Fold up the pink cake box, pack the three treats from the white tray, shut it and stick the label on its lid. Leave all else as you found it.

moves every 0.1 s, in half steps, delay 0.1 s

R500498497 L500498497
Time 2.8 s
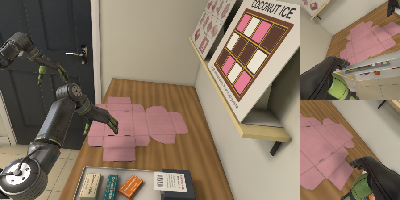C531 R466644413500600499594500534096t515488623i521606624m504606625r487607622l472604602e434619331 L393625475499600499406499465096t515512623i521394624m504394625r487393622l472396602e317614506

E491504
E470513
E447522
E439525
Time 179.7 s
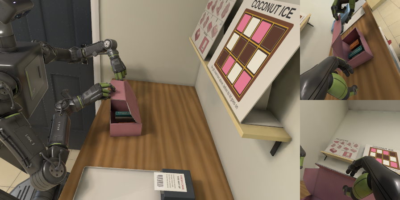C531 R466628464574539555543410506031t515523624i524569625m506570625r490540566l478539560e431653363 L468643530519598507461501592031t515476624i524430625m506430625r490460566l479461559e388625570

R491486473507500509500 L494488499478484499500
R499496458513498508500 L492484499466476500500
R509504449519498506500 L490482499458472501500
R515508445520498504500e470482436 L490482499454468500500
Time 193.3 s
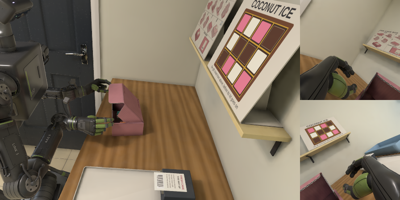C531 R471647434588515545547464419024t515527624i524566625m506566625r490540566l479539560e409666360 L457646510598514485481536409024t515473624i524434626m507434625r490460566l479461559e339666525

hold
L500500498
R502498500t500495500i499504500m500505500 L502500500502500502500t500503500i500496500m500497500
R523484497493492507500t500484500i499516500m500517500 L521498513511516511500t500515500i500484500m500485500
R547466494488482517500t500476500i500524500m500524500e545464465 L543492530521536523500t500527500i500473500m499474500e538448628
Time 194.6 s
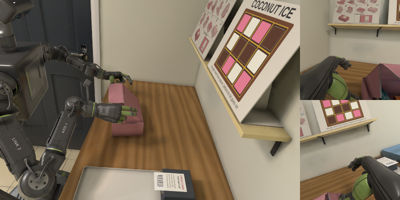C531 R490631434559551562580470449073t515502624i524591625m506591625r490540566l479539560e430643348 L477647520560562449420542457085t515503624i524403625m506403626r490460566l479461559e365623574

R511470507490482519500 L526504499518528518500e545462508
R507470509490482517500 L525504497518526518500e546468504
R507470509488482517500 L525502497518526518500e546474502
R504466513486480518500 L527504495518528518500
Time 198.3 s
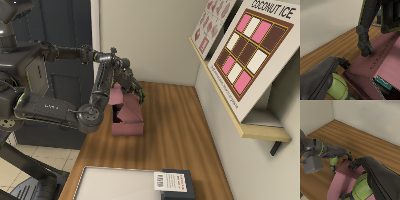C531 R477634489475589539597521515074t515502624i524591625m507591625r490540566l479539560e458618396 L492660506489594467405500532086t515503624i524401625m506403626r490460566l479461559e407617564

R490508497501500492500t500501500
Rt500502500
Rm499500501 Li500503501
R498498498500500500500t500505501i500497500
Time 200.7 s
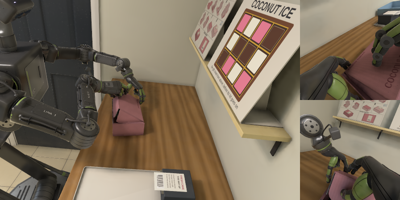C531 R475642489532582547589457515049t516513625i523577625m506578625r490541562l479539557e455627389 L492660506490594467405500531086t515503624i524402626m506403626r490460566l479461559e407617564

R508502499505500491500m500501500
R514506498507500479500t499504500r499500504l500500502 L495500495502504500500
R514512498508502471500t500506499r500500504 Li500509501
R514514498508502469500t500508499r500500505l500500501 L495500495502504500500
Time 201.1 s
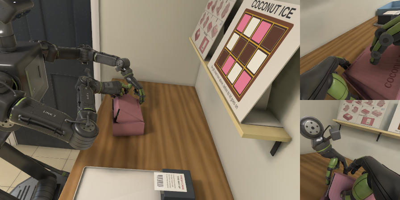C531 R476642489537579549586451514053t515510625i523578625m506578625r490541563l479539559e454628388 L492660506490594467405500531086t515503624i523402625m506403626r490460566l479461559e408617564

R512512500505500476500t500509499e495512493
Rt500511499r500500506 Li503512502
Rt500511499 Li503513502
Rt500512499r500500507 Li503514502
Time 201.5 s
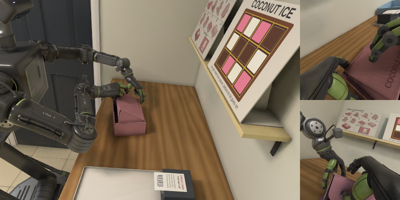C531 R477643489549571551577437513053t515510624i523578625m506579625r490541563l478539560e453631387 L492660506490594468405500531087t515503624i522400625m506403626r490460566l479461559e408617564

Rt500513499 Li504514502
R508506499504500499500t501514499r500500508 Li504515502
R508514497505498493500r500500508
R505522495506496487500t501514499r500500509 Li503516502
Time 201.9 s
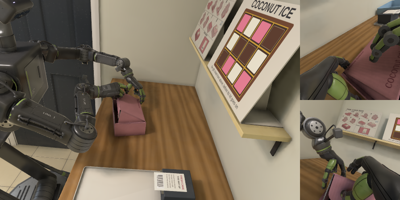C531 R477643489550571551577437512052t515511624i523578625m506579625r490540564l478539560e453631387 L493660506490594468405500531087t515503624i523400625m506403626r490460566l479461559e408617564

R505528495506496485500t501514499
R504528497504496486500 Li503517502
R500524498500498502500t500514499r499501509 Li504518502
R494520499496502520500e501496506
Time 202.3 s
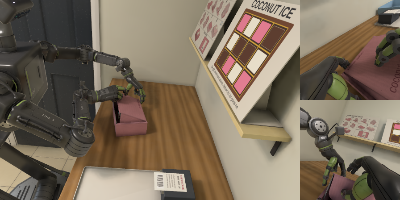C531 R476646488555565553570430514049t515514624i523578625m506579625r491539565l478539560e451634385 L493660506490594468405500531087t515503624i523400625m506403626r490460566l479461559e408617564

R492516503490504529500 Li504519502
R491512505488504531500t500509498
R490510503484506532500 Li503517502
R490508501480506532500t502507499r500501500
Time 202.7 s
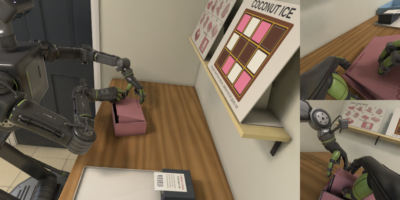C531 R473650488543578546582445516044t514519624i523578625m506579625r490540572l478539560e452633388 L493660506490594468405500531084t515503624i525406626m506403626r490460566l479461559e408617564

R494510501478506529500t502505499r500500499 Li501510501
R496514501481508526500t502503500r500500498e508484533 Li500507501
R496522501483506522500t502503500m500497501r500499495 Li500506500
R496524499488504515500r500500495 Li500505500
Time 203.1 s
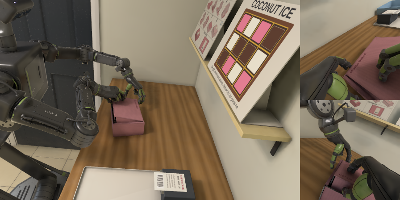C531 R471653488528591532592466518047t515518624i523578625m507582625r490541571l478539560e454630395 L492660506490594468405500532082t515503624i526410627m506403626r490460566l479461559e408617564

R496524498493502509500t502504500m499495501r500500498 Li500504500
R498528498r500500498 Li500503500
R500532498t501501500m499492500r500500499 Li500502500
R500534498t501499500m499491500 Li500502500
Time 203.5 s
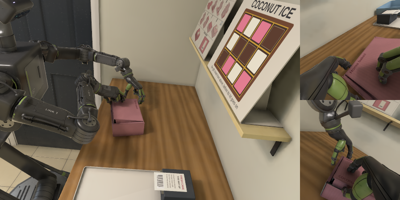C531 R470654488523593527594471518046t515520624i523578625m507584626r490540567l478539560e454630397 L492660506490594468405500532083t515503624i524408626m506403626r490460566l479461559e408617564

R502534498t501498501m499490500 Li501501501
R502530498t501497501m499489499
R502514498t501496502m499488499 Li501501500
R502494498t501495502m499487499 Li501501500
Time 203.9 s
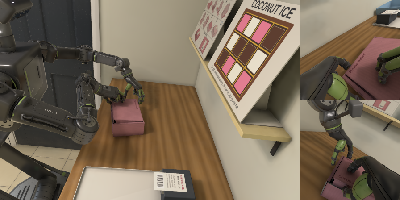C531 R470654488523593527594471518046t515520623i523578625m507584626r490540566l478539560e454630397 L492660506489594468405500532084t515503624i524406626m506403626r490460566l479461559e408617564

R500474498t501495501m499487498 Li501500500
R496460498t500497500m499490498e507480507 Li500499500
R494466497502500500500t500499500m500501500e508480503 Li500498500
R496484498t499501500m501507501 Li499498499
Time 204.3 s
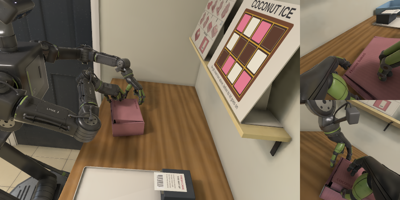C531 R470650488522594526595473518045t516514625i523578625m506570624r490540566l478539560e455628398 L492660506489594468406500533084t515503624i525406626m506403626r490460566l479461559e408617564

Rm501508501 Li499498499
hold
hold
hold
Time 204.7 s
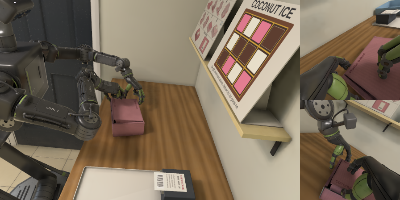C531 R470648488521594526595474518048t515515625i523578625m507578625r490540566l478539560e455626398 L492660506489594468406500533085t515503624i523403625m506403626r490460566l479461559e408617564

R497496496
R495496495
hold
hold
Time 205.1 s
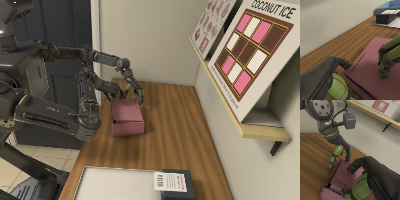C531 R470648488521594526595473518048t515515625i523578625m507578625r490540566l478539560e455626398 L492660505489594468406500533085t515503624i523403625m506403626r490460566l479461559e408617564

hold
R509492461499504492500t500506499i500490500m500490500 L498488504500498500500t500495500i500506500m500504500
R520484422498506482500 L495476507500496500500
R524482404497508479500t500506500i500495500m500495500e504490422 L495470509500496500500t500495500i500506500m500504500
R524482404497508479500t500504500i500497500m500497500e500486419 L495470507t500496500i500501501m500504500
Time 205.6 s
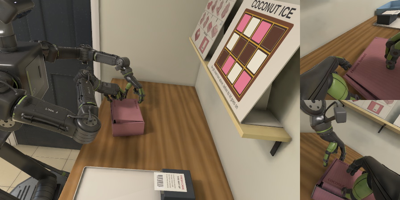C531 R472646480528593525593468516037t515519624i524571625m507571625r490540566l478539560e456626391 L492658507489594468405500531078t515500624i523407625m506406626r490460566l479461559e407616565

R524484406499508480500t500503500e494486417 L495472509t500496500i500499500m500505500
R524486406499508480500t500501500i500499500m500499500e489488414 L495476509t500496500m500505500
R522490404496508481500t500505499i500497499m500497499r500500499l500500499e481490413 L495478505502504498500t500496500m500505500
R524490402496508481500t500502500i501500500m499500500l501500500e474488406 L498476502504508497500t500496500m501505500
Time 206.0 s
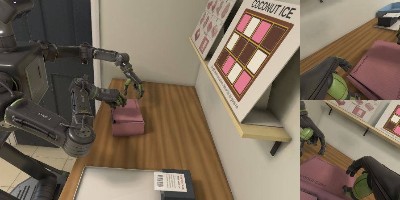C531 R478643460543588522588454512030t515523624i524568625m507568625r490540566l478539560e455623373 L491653509489594468405500531070t515495624i523408625m506411626r490460566l479461559e406614566

R525494400498508482500t500504500i500498500m500498500e466484403 L498478498504512497500t500496500m501505500
R523496398498508482500t500500501i500501500m500501500 L497482496504514497500t500496500m500505500
R523496398498508484500 L497482496504516497500t500496500m500505500
R523498398498506484500 L497482496506518497500t500496500m500506500
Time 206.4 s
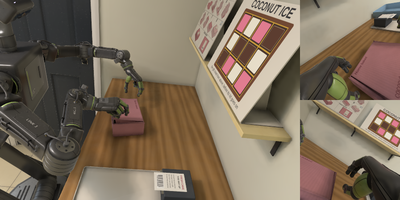C531 R484641438556581517581442508025t515526624i524567625m506567625r490540566l479539559e447620352 L491649509489595471408501538062t515490624i523408625m507418626r490460566l479461559e407612566

R525500398498506484500e431476409 L497484494506520497500t500496500m500506500
R525502396498508484500e428472416 L497484492506522497500t500496500m500506500
R525502396498508484500e425474426 L497486492507524495500t500497500m500506500
R523504396498506484500e421474436 L497486492507526495500t500497500m500506500
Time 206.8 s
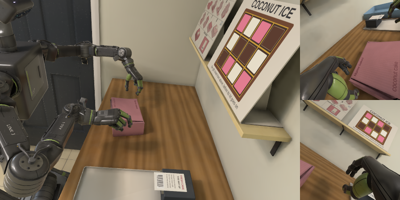C531 R490641416566574513574433505027t515526625i524568625m506568625r490540566l479539559e433616332 L490645508488597477414501551054t515485624i523408625m506425626r490460566l479461559e409611565

R525504398498506484500e425470442 L497486492509526495500t500497500m500506500
R525504398500506486500 L497486490509526495500t500497500m500506500
R526508405500506486500 L497488490509528495500t500496500m500506499
R528508407498506486500 L497486490509530495500m500506499
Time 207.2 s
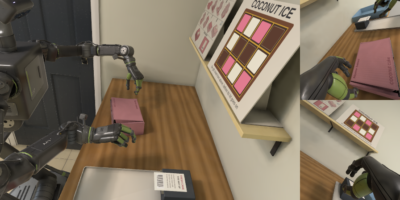C531 R496642394574566509566425503027t515526625i524568625m506568625r490540566l479539559e416610320 L490643507488598485426501567047t515482624i523408625m506433626r490460566l479461559e413610562

R527510413498506486500 L495488489509530495500t500496500m500505500
R528512419498506484500 L493490489509532495500t500496500m500504500
R533518434498506486500 L494492485511536493500t500496500m500505500
R537526450500506488500 L492492483513542492500t500496500m500505500
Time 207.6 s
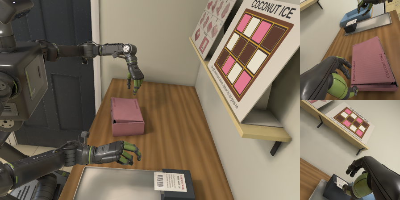C531 R504645373582557504557418501027t515526625i524568625m506568625r490540566l479539559e407607316 L489641504490599496446498584038t515477625i523408625m506440625r490460566l479461559e419609558

R540534471500506488500 L491496479515548490500t500496500m500505500
R539538491500506488500 L489498478515550490500t500496500m500505500
R526526501 L492498487509534493500t500496500m500505500
Lt500496500m500504500
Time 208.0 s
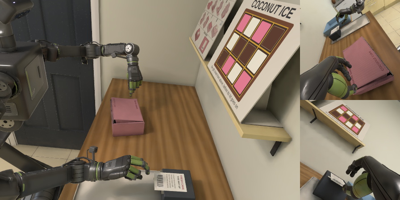C531 R512652367586550501550414500027t515526625i524568625m506568625r490540566l479539559e412612318 L488640500497600507474492596031t515473625i523408625m506446625r490460566l479461559e423608554

Lt500496500
Lt500496500
Lt500496500
Lt500496500
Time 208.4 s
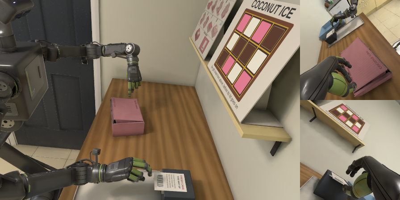C531 R513653367587550501550413499027t515526625i524568625m506568625r490540566l479539559e413613319 L488640500498600509479491597024t515468625i523408625m506449625r490460566l479461559e424608554

R500498502 Lt500496500
L498500502t500496500
Lt500496500
Lt499496500
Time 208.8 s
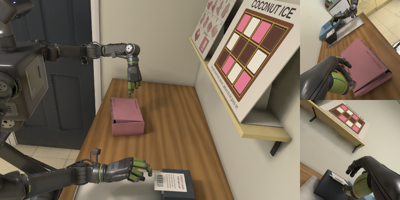C531 R513653367587550501550413499027t515526625i524568625m506568625r490540566l479539559e413613319 L488640500498600508479491597019t516463625i523408625m506450625r490460566l479461559e424608554

Lt499496500
Lt500498499i500503500m500501499
Lt501494497i500506500m500503498r500500499l500500499
Lt500497500i500506500m500501500r499500500l500500501
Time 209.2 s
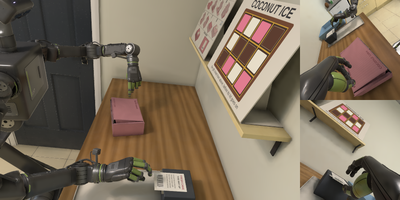C531 R513653368587550501550413499027t515526625i524568625m506568625r490540566l479539559e413613319 L488641500498600508479491597015t515459625i523409625m506449625r490460566l479461559e424608554

Li500506500
Li500506500l500500501
R504502502 Li500506500
R516516500e519508510 Li500505500m500501499r501500500
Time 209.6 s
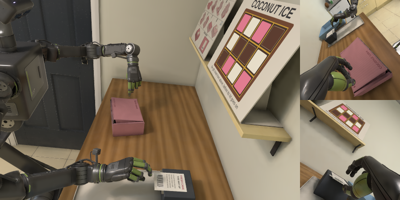C531 R513653367587550501550413499027t515526625i524568625m506568625r490540566l479539559e413613319 L488641500498600508479491597010t516458625i523417625m507449626r489460566l478461560e424608554

R526526499500498500500e526512515 Li500505500
R530522500 Li500505500
R528514502498498500500 Li500505500
R528506502 Li500504500
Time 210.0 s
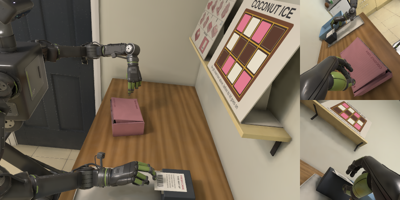C531 R518658367587550501550413500027t515526625i524568625m506568625r490540566l479539559e417616322 L488641500498600508479491597007t516458625i523424625m507449626r490460566l478461560e424608554

R524500501 Li500504500
R512498502 Li500504500
Li500504500
Li500504500
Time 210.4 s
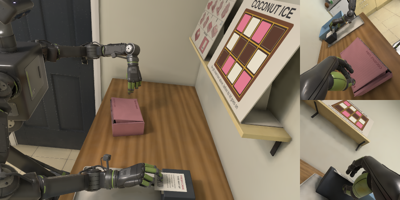C531 R523659367587550502550413501027t515526625i524568625m506568625r490540566l479539559e420617324 L488641500498600508479491597004t516458625i523429625m507448626r490460566l478461560e424608554

Li500504500
Li500504500
Li500504500
Li500504500
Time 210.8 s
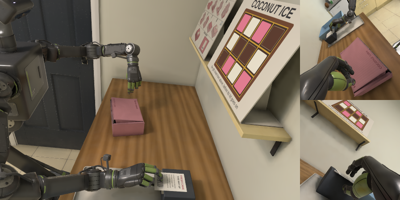C531 R523659367587550502550413501027t515526625i524568625m506568625r490540566l479539559e420617324 L488640500498600508479491597001t516458625i523434625m507448626r490460566l478461560e424608554

R496496501 Li500504500
Li500504500
Li500504500
R498498502 Li500504500
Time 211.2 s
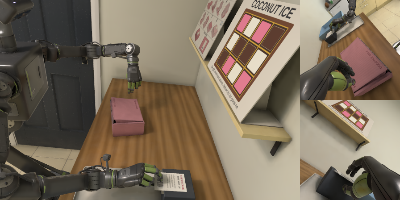C531 R523659367587550502550413501027t515526625i524568625m506568625r490540566l479539559e420617324 L488641500498600508479491597000t516458625i523439625m507448626r490460566l478461560e424608554

Rt500505499i500498500m500497500 Li500504500
R502498502t500507499i500496500m500496500 Li500505500
R506498501m500496500 Li500505500
R504498501500502498500i500496500m500496500 Li500505500
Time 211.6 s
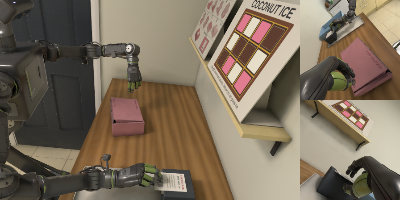C531 R523659367587550501550413501021t515529624i524566625m506566625r490540566l479539559e420617324 L488641500498600508479491597000t516458625i523444625m507448626r490460566l478461560e424608554

Rt500499500i500501500m500500501 Lt500496498i500501499m499503499l501500499
R498498502500500500500t500504499i500499500m500498499l500500499 Lt500495498i500501499r500500498l501500498
Rt500499500i499500500m500499500l500499500 Lr500500497l500500497
R498496500t500500501i500499500m500498500 Lt500495499
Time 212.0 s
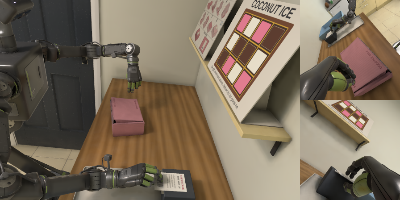C531 R524659368587549501549413500016t515532624i524564625m506563625r490540566l479539559e421618324 L488641500498600508479491597000t516457625i524447625m506449626r490460566l479461559e424608554

Rt499502501i500496501m500496501l500500501 Lr500500497l500500498
Ri500496500m500495500 Lt500495498l500499498
Rt500505500i500495500m500495500 Lr499499498
Rt500505500i500494500m500494500
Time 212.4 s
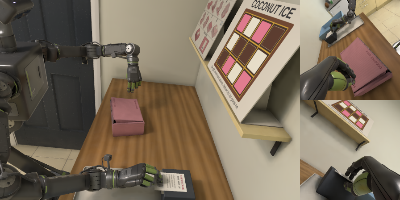C531 R524659367587549501549413500010t515534625i524561626m506559626r490540566l479539560e421618324 L488641500498600508479491597000t516456625i524447625m506449626r491460562l479460556e424608554

Rt500505500m500499500
Rt500505500i500494500r500500501
Rt500502499i500498499m500497498
Rt501505498i499496498m500494498r500500499l500500499
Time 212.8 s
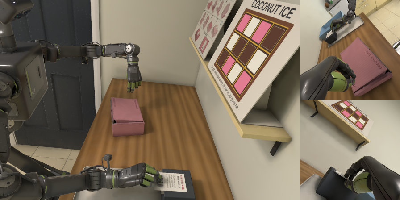C531 R524659367587549501549413500003t515539625i524556626m506557626r490540566l479539560e421618324 L488641500498600508479491597000t516457624i524447625m506449626r490459561l478460555e424608554

Rt501509496i498495497m499493497r500500497l501500497
Rt501508497m499494498
R500492502r500500497l501501497
R502480500m500494498r500500497l501500497
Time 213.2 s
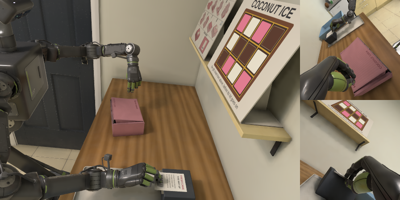C531 R524659367587549501549413500000t515541623i523555625m506556626r490540564l479539558e421618324 L488641500498600508479491597000t516457624i524447625m506449626r490459561l478460555e424608554

R506468501r500500497l501500498
R508462501i500496499r500500497l500500498
R508454501
R508446501t500505499r500501497l500500498
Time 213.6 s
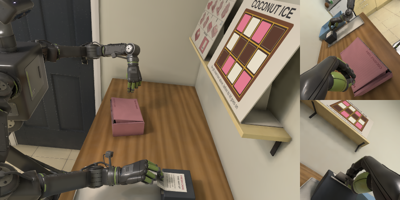C531 R526654367587549501549413500000t515542623i523554625m506554625r490540560l479539555e420616323 L488641500498600508479491597000t516457624i524447625m506449626r490459561l478460555e424608554

R508438503
R506432503r500501498l500501498
R497434512500498500500e497476494
R487440527e501476496
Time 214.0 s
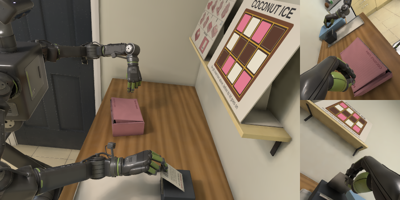C531 R528642368587550501550413500000t515542624i524554625m506553625r490541557l479540552e419612322 L488641500498600508479491597000t516457624i524447625m506449626r490459561l478460555e424608554

R476456547500494500500t500505498r500501499l500501499
R468468562500492500500
R460478576500490500500
R457486585500490498500r499502499
